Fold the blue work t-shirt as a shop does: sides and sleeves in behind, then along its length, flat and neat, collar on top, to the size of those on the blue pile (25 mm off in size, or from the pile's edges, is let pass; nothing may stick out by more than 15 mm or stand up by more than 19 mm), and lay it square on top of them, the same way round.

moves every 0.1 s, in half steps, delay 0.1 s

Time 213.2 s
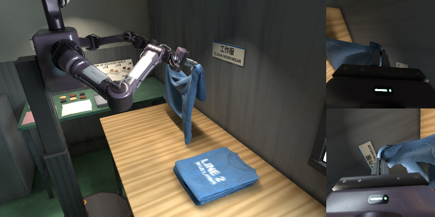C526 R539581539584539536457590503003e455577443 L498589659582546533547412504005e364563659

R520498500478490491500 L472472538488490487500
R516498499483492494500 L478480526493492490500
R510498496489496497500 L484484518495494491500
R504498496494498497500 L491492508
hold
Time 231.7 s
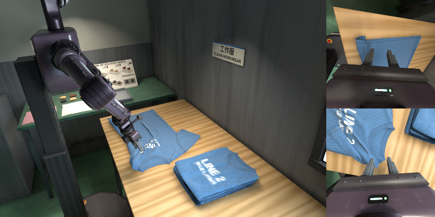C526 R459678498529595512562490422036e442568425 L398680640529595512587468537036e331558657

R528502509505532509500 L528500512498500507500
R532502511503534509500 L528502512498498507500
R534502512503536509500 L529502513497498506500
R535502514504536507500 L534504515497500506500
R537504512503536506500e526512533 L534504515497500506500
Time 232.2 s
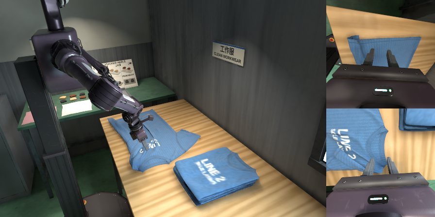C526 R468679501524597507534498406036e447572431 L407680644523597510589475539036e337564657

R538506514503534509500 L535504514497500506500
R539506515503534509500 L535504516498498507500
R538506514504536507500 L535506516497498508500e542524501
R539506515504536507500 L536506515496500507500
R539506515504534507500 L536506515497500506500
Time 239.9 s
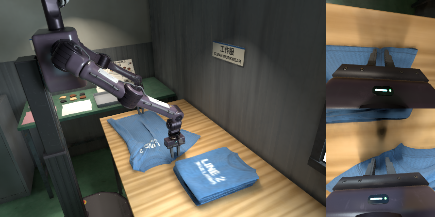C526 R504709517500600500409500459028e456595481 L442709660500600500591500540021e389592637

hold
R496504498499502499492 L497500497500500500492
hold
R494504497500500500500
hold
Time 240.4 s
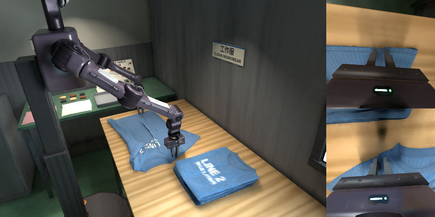C526 R504709517500600500409500459015e456595481 L442709660500600500591500540017e389592637

R494504497500500500503
hold
R494504497500500500495 L496500496500500500495
hold
R494504497500500500491
R494504497500500500491
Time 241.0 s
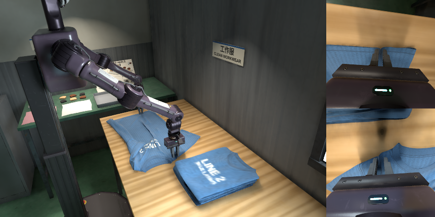C526 R504709517500600500409500459018e456595481 L442709660500600500591500540011e388592637

R494504497500500500497
hold
R496504496500500500494 L496500496500500500495
R496504496500500500494 L496502496500500500495
R496504496500500500494 L497502497500500500495
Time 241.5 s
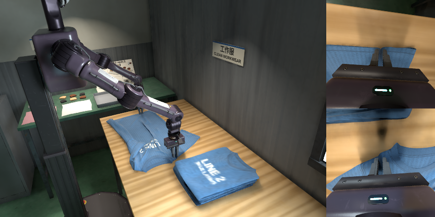C526 R504709517500600500409500459011e456595481 L442709660500600500591500540011e388592637

L496500496
hold
hold
hold
hold
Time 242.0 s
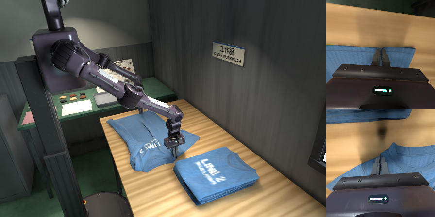C526 R504709517500600500409500459004e456595481 L442709660500600500591500540005e388592637

L497500497499500501490
hold
hold
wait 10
R494502497
hold
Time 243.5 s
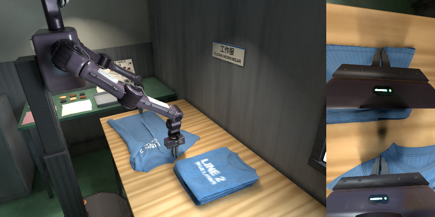C526 R504709517500600500409500459004e456595480 L442709660500600499592501540004e389592636

R497504497
hold
hold
hold
hold
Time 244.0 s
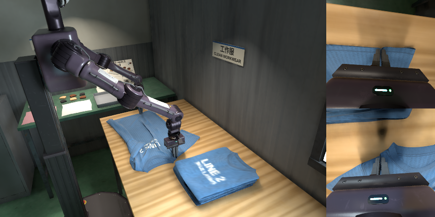C526 R504709517500600500409500459004e456595481 L442709660500600499592500540004e389592636

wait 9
L494502497
hold
L496500496
hold
hold
hold
hold
L496502498
hold
hold
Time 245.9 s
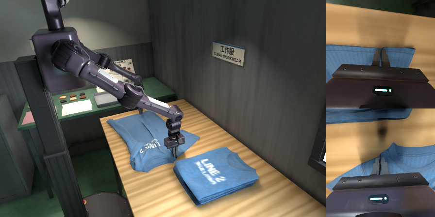C526 R504709517500600500409500459004e456595481 L442709660500600499591500540004e389592636

L496500496
hold
L496502498
hold
hold
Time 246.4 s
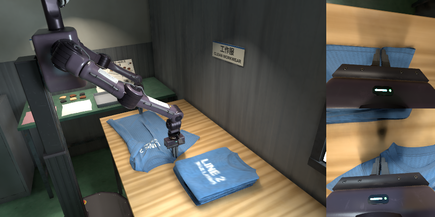C526 R504709517500600500409500459004e456595481 L442709660500600499592500540004e389592636

hold
hold
L496500496
hold
hold
R496502496500500500497
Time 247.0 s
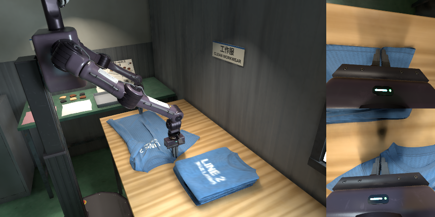C526 R504709517500600500409500459004e456595481 L442709660500600499592500540004e389592637

hold
hold
hold
hold
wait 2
R497496497 L496494498501500499500
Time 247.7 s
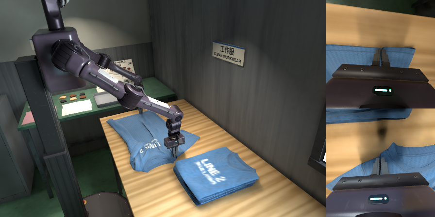C526 R504709517500600500409500459003e456595480 L442709660500600499592500540004e389592637

R497488497501500499500 L496486498
R497480497502500496500 L499478499502500496500
R496474496503500494500 L499470499503500494500
R497466497503502494500 L499464499503500494500
R500460497504502493500 L500462500503500492500
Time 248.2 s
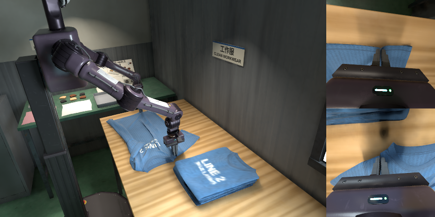C526 R504704517504600501409504460003e456593471 L442703660504600502592496540004e381589644

R501456499504500493500 L503458500503500492500
R501454499503500492500 L503452500503500492500
R503448500504502490500 L506446503504502490500
R503442500506502489500 L506442503506502489500
R504438499506502489500 L507436502507500487500
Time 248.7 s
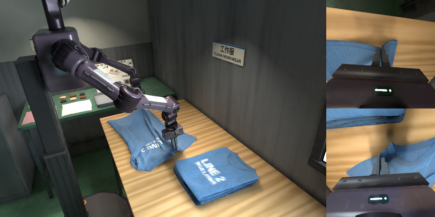C526 R505690517513599506409514461003e456589458 L444690661513599506591486539004e370582651

R504434499506500486500 L508434503506500486500
R507430502507500485500 L511432506506500483500
R511430503509500483500 L514430506507500482500
R514430506507500482500 L514430506506500483500
R514432506506500483500 L515430507507500485500
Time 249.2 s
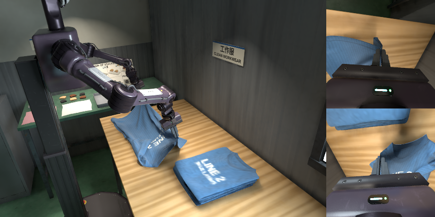C526 R507673518526596511412528463003e454583448 L447673662526596512588471538004e360576656

R518432505506500483500 L518430507507500482500
R521430508507500482500 L520430506507500482500
R521430508509500483500 L520430506507500482500
R521430508509500483500 L521428508507500482500
R522430509507500482500e502478487 L520430509509500483500
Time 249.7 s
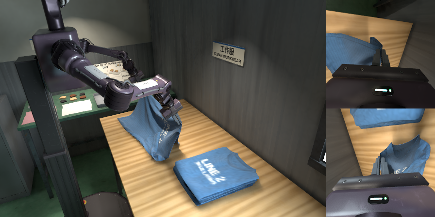C526 R514652521542589518418546465003e453576440 L453652665543588518581453535004e351567659

R524430510507500482500e503478489 L522430509509500483500
R525432509507500482500 L524432508506500483500
R525432509507500482500 L525430509507500482500
R527432510507500482500 L524430510507500482500
R525432509507500485500 L522432509507500482500
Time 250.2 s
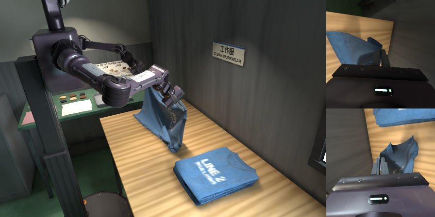C526 R521633524557579524428562469003e452571436 L460632668557579524572438531004e346562659

R525432509507500485500 L522434509507500485500
R524434510506500486500 L525434509506500486500e506484503
R527434510506500486500 L527432510506500486500e506488503
R529430511505500487500 L528430512505500487500
R529430511505500487500 L528432512506500489500
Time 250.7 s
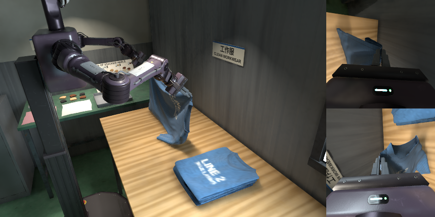C526 R529614527566569528436572473003e454568436 L468614671567569528564428527004e346559660

R531430512506502489500 L531428512506500489500
R532432513506502489500 L531430512505500487500
R532432513505500487500 L534432512505500487500
R535434514505500487500 L535436514506500489500
R538438514506500489500e517486520 L536436515506500489500
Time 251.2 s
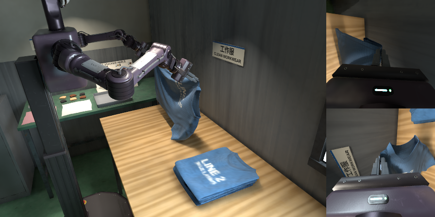C526 R539596531574560531444580476003e457566440 L478595675574560531555420523004e350559660

R538442514506500489500 L536440515505500487500
R538446516505500487500 L539444515506500486500
R541452516505500487500 L541452516507500487500
R542456518506500486500 L542456518506500489500
R545462518506500489500 L545462518503500489500
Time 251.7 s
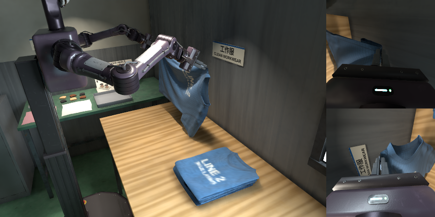C526 R551582537580550534454586480003e461563445 L489582680580550534547414519004e358559660

R548466518504500490500 L548464518504500490500
R548468518504500490500 L548468518504498490500
R545472518503500492500 L546472519504498490500
R543476517503500492500 L542476518504500493500
R541480516503500492500 L539480515503500494500
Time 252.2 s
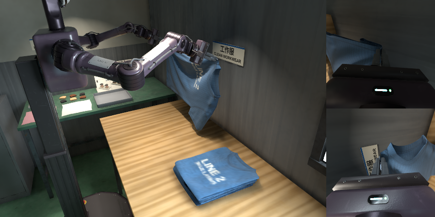C526 R565574542583543535460590483003e465562454 L503574686583543536540410516004e370561658

R535484514503500494500 L535482514502500493500
R531484512503500494500 L532486513503500494500e540496490
R527488510503500494500 L528486512503500494500e536492491
R522492509502502496500 L522488509503500494500
R517492506502502496500 L517492506
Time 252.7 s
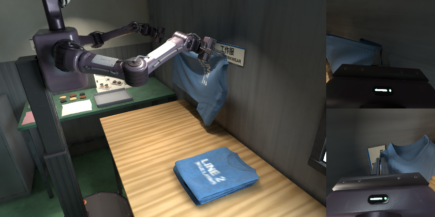C526 R575572546585539536464592485003e468562461 L513571690585538536535408514004e378559656

R513492505 L511494503500500497500
R506496500 L504494502
hold
hold
hold
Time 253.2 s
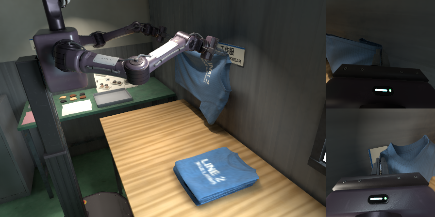C526 R577571548585538536465593485003e469561463 L515570691585537536534407514004e380559656

hold
hold
hold
hold
hold
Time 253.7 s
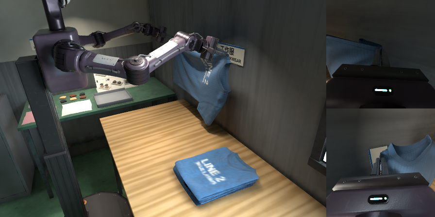C526 R577571548585538536465593485003e469561463 L515570691585537536535407514004e380559656

hold
hold
hold
hold
hold
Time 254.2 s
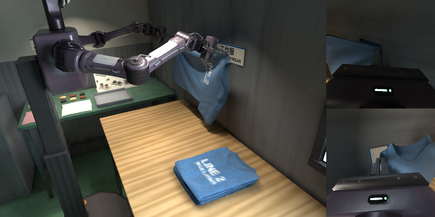C526 R577571548585538536465593485003e469561463 L515570691585537536535407514004e380559656

hold
hold
hold
hold
hold
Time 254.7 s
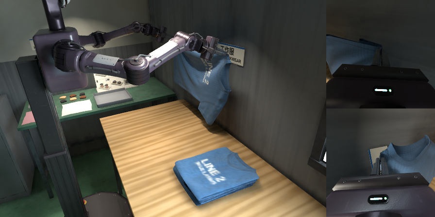C526 R577571548585538536465593485003e469561463 L515570691585537536535407514004e380559656

hold
hold
hold
hold
R493502496 L492502494
R487506493 L487506493
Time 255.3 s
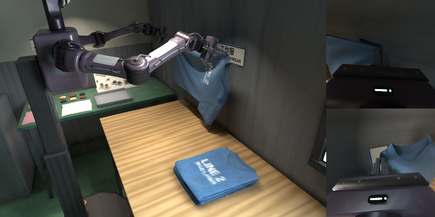C526 R577571548585538536465593485003e469562463 L515570691585537536535407514004e380560656

R482510490 L483510491
R479512490500498500500e497500491 L480514491500500500500
R478516488 L478518491500500503500
R475518488499500501500 L475520488
R471524487 L471524489
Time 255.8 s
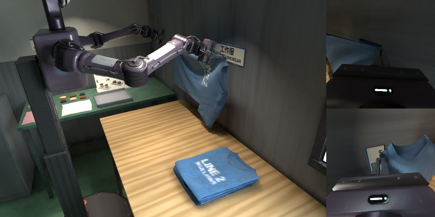C526 R572575545585538536465592485003e467563457 L511575689585539536536408515004e374561657

R468526484 L468526487499498501500
R465530484501500501500 L464530485
R462532484500500503500 L462532484499500501500
R459536481 L461538482500500503500
R455538479500500503500 L458540482500500503500
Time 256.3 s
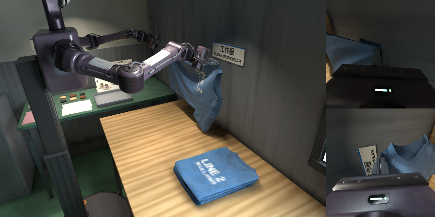C526 R563584542584540536463592484003e462566449 L502584685584540536537409516004e365563659

R452544479498500504500 L454544481498500504500
R451546478498500504500 L452544479
R452548476498500504500 L451546478497500503500
R452548476497500503500 L451546478497500503500
R452546479497500503500 L452546479498500504500
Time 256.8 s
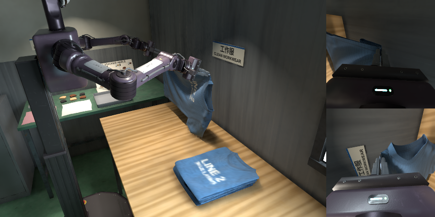C526 R550597536583544535459590483003e456569440 L489597680582544536540410518004e353563660

R452546479498500504500 L451548481
R451548478498500504500 L451548481500500503500
R451550478498500504500 L451546478498500504500
R452548476 L451548478498500504500
R454548478500500503500e483496480 L451548478498500504500
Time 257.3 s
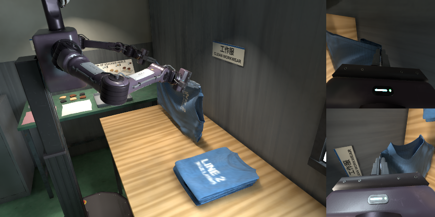C526 R537611531581548535456588481003e450569432 L476611675581548535544412519004e343561659

R452548479498500504500 L452546479
R452548479 L452548479498500504500
R452548479498500504500 L451548478
R452548476498500504500 L452546479498500504500
R451548478498500504500 L452548479
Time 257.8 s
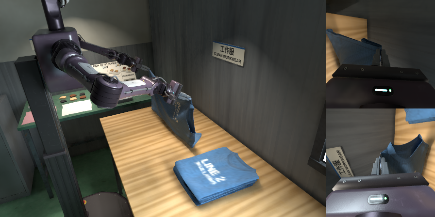C526 R524624525579551534453586480003e445569427 L463625669579551534547414520004e336558658

R454548478497500503500 L452548479498500504500
R452548479497500503500 L452548476
R452548479498500504500 L452546479498500504500
R451548478 L451548478
R451548478500500503500 L451548478498500504500
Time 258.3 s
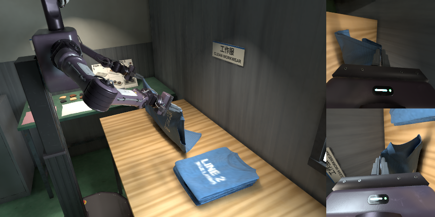C526 R511638520577555533449584478003e440570424 L450638664577555533551416521004e333558657

R451548478498500504500 L451548478498500504500
R452548479498500504500 L452548479498500504500
R452548479498500504500 L452548479498500504500
R452550479497500503500 L452548479498500504500
R452550479497500503500 L452548479498500504500
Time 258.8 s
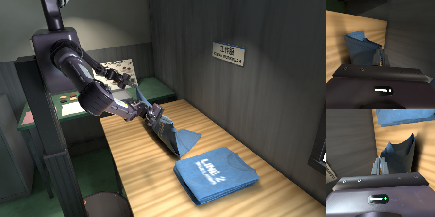C526 R498652514574558532446581477003e438573423 L436652658574559532554419523004e332560657

R451548478498500504500 L451548478498500504500
R451548478498502504500e498512504 L451548478498500504500
R452548479497502506500 L452548479498500504500
R452548479497500506500 L452548479498500504500
R451550478 L451548478498500504500
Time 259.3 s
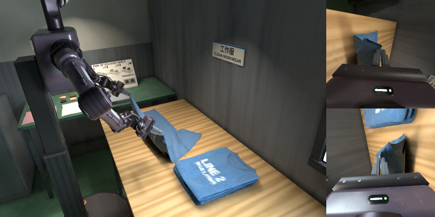C526 R485666508572562531443578476003e436578424 L423666652572562531557422524004e332565656

R451548478498500504500 L451548478498500504500
R451548478498500504500 L451548478498500504500e509522497
R452548479498500504500 L451548478498500504500
R452546479498500504500 L454546481498498504500
R451546478497500506500 L450546479497498506500
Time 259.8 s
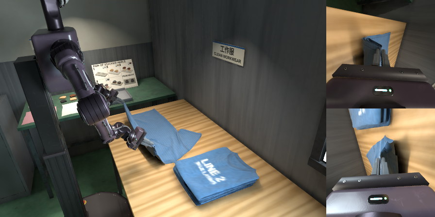C526 R472680503569565530440576474003e433584426 L410680646569565530560424525004e333572654

R451546478 L450546479497500506500
R452546479498500504500 L452544479
R455542479 L455542479500500503500
R458536482498500504500 L458538482498500504500
R461534482 L462534484
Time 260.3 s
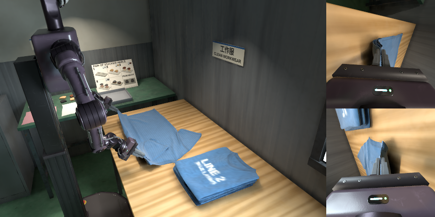C526 R459693497567568529437573473003e429591428 L397693641567569529563427527004e333579651

R465532484 L465530484
R468528487499500501500e494518511 L468528484500500503500
R472524488 L471524487
R475522488499500501500 L473522490
R478518488 L478518491499500501500
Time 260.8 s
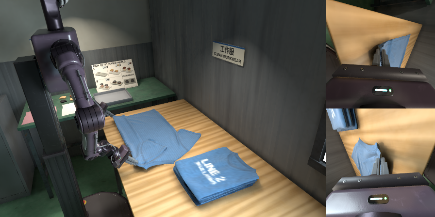C526 R450701494566570529436572472003e426596431 L389701637566570529564428527004e332585648

R479516490500500503500 L479514490
R483514494 L485512493
R487510495 L487510493
R493504496
hold
